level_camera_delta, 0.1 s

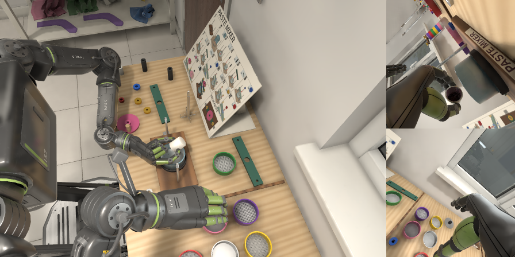R 12 594 166, 19 98 5, 95 -19 25, 96, tips 15 -12 123, 21 106 124, 4 106 125, -13 107 122, -28 104 102. L -47 802 431, 92 0 39, -39 -1 92, 33, tips 15 -24 125, 24 -71 126, 7 -71 125, -10 -43 56, -22 -42 51. Base. Camera 916, 2 85 53, 100 -2 0

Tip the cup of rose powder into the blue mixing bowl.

R500500500t500500500i500500500r500500500l500500500 L498491500504500492485t501486497i498507498m500505498r500500500l501501500 B500500500
